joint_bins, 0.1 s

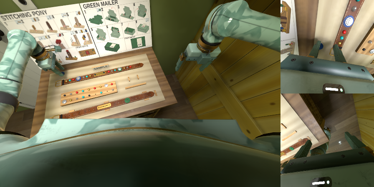R joints 87 55 -86 118 121 -110 98, 409 -240 1028, -1 0 -100, 0 -100 0, 110. L joints 39 49 -20 69 93 -120 -35, 478 506 909, -1 -1 -100, -96 -29 2, 43. Torso joints 385. Base. Camera 109 1 1398, 40 0 -92, 0 -100 0

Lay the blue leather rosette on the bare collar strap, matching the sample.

128 128 128 128 128 128 128 255 136 126 128 113 122 132 114 101 128 128 128 128
